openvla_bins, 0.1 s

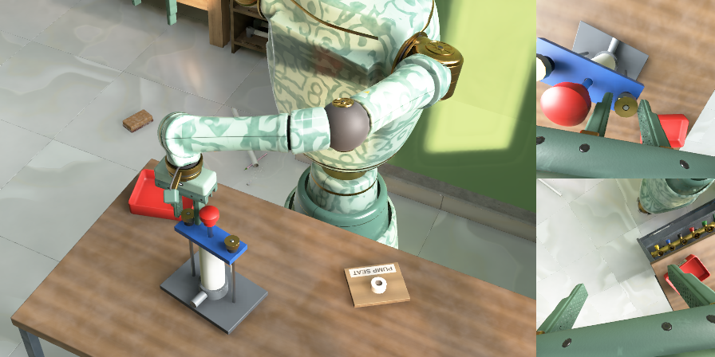R -265 -393 1900, -1 71 70, 74 47 -47, 110. L -157 70 1615, -1 71 70, -90 -31 30, 35. Base. Camera 1394, 1 -71 -70

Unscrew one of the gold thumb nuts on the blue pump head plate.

128 128 128 128 128 128 255 128 128 129 129 157 157 82 128 128 128
